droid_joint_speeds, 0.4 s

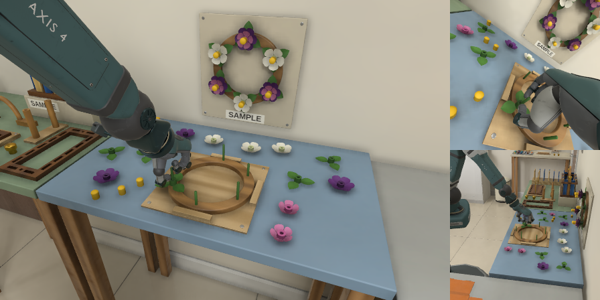R joints 27 11 131 0 9, 489 -192 33, 6 8 -100, 83 -56 1, 8, tips 18 30 106, 18 63 108, 6 43 71. Torso joints 487. Base. Camera -1 -280 407, 85 -4 -52, -4 -100 2

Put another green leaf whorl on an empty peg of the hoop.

[-0.15, 0.02, -0.23, 0.23, -0.08, 0.91, 0.000, 0.000, 0.000, 0.000, 0.000, 0.000, 0.000, 0.000, 0.005, 0.000, 0.000, 0.000, 0.000]
